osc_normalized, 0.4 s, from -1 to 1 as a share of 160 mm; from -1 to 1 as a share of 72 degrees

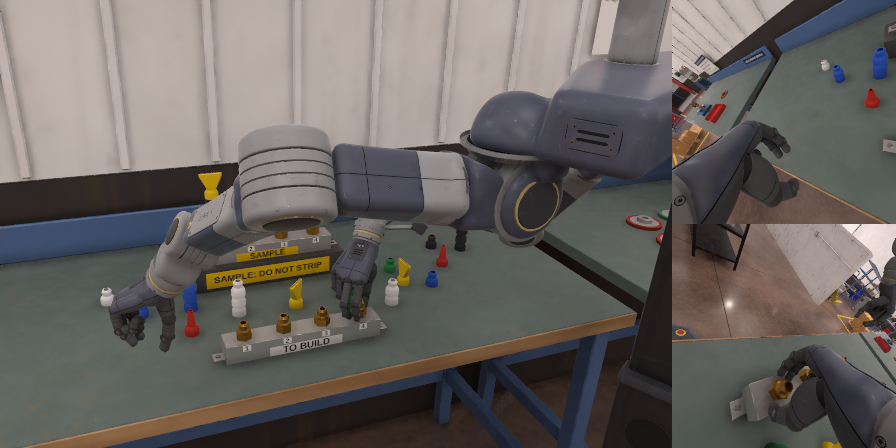R 446 44 909, 0 1 -100, -27 96 1, 40, tips 15 19 124, 24 74 125, 6 74 125, -10 40 66, -21 39 59. L 539 460 992, 0 0 -100, -94 -34 0, 38, tips 15 -20 124, 23 -74 125, 6 -73 125, -10 -40 66, -21 -39 60. Base. Camera -221 866 1555, 61 -68 -40, -74 -67 2

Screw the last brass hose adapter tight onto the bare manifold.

[-0.003, 0.000, 0.001, -0.003, -0.003, 0.272, 0.16, 0.000, 0.000, 0.000, 0.000, 0.000, 0.000, 0.000, 0.000, 0.000, 0.000, 0.000, 0.000, 0.000, 0.000, 0.000, 0.000, 0.002, -0.001, 0.000, 0.000, 0.000, 0.19, 0.000, 0.000, 0.000, 0.000, 0.000, 0.000, 0.000, 0.000, 0.000, 0.000, 0.000, 0.000, 0.000, 0.000, 0.000, 0.000, 0.000, 0.000]
